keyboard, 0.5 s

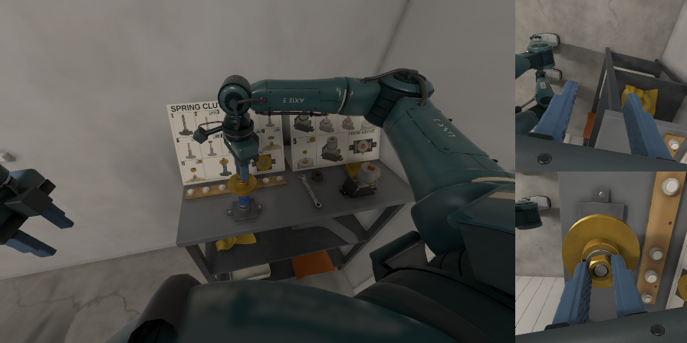R -43 327 348, 0 100 0, -46 0 89, 21. L -381 307 154, 0 100 -1, -20 1 98, 46. Base. Camera 503, 0 68 74, 100 0 0

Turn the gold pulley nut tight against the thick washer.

R> d1 w1 e61 x9
